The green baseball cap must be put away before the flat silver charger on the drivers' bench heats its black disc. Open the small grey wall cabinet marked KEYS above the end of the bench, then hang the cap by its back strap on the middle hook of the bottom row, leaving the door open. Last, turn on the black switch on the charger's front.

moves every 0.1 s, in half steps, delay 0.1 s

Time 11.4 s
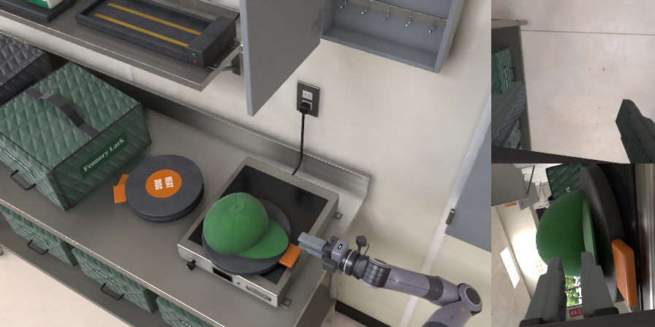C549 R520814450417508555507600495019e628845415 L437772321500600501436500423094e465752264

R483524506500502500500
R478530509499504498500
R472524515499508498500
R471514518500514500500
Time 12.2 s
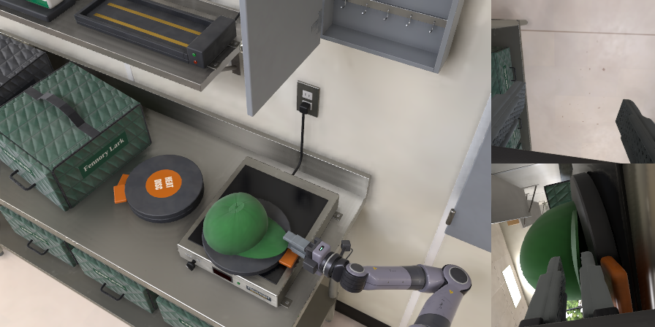C549 R510819456426508566506600494019e620836426 L437772321500600501436500423094e465752264

hold
hold
R499500498499500498500
R499500498499500498481
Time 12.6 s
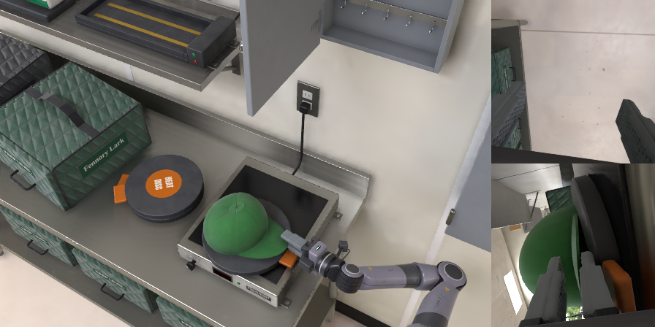C549 R509819457427509568506600494019e618835427 L437772321500600501436500423094e465752264

hold
hold
hold
hold
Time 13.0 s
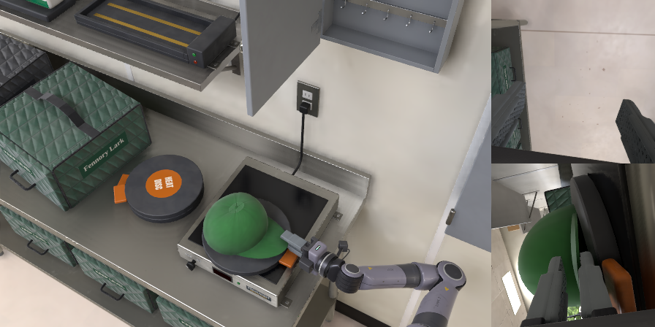C549 R509819457427509568506600494005e618835427 L437772321500600501436500423094e465752264

hold
hold
hold
hold
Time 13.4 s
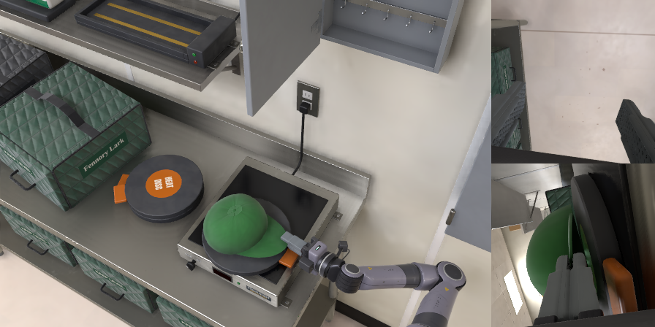C549 R509819457427508567505600494003e618836427 L437772321500600501436500423094e465752264

hold
hold
hold
R501504502
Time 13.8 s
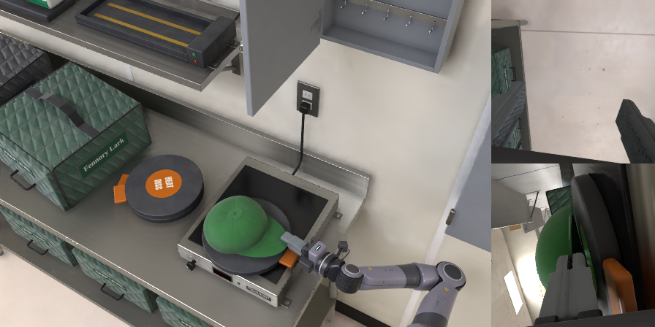C549 R509819457427508568505600494003e618836427 L437772321500600501436500423094e465752264

hold
hold
R500502500
hold
hold
